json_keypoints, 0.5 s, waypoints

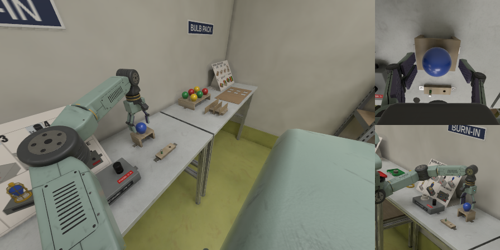R 776 -300 105, 0 0 -100, 15 -99 0, 84. Base. Camera 216 -65 484, 56 -61 -57, -73 -68 0
{"arm": {"points": [776.3, -299.9, 224.6, 768.9, -248.9, 104.5, 784.0, -351.5, 104.7]}, "base": [0.0, 0.0, 0.000]}

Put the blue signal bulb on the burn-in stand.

{"arm": {"points": [776.3, -299.6, 209.7, 769.0, -248.7, 89.5, 784.1, -351.2, 89.9]}, "base": [-0.1, 0.1, 0.000]}
